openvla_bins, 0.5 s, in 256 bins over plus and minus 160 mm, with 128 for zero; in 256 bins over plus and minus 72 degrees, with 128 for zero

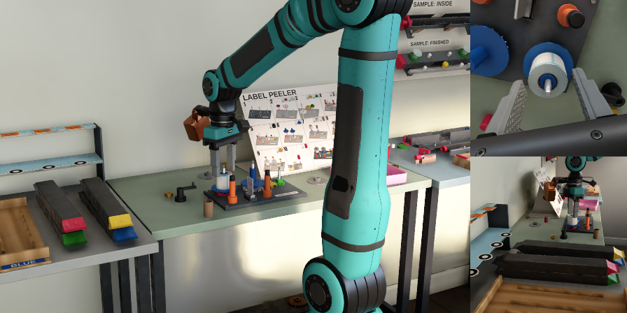R -31 33 1612, 1 96 28, -61 23 -76, 53. Camera 568, -1 -96 -28

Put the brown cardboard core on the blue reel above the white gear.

108 142 54 128 139 131 122
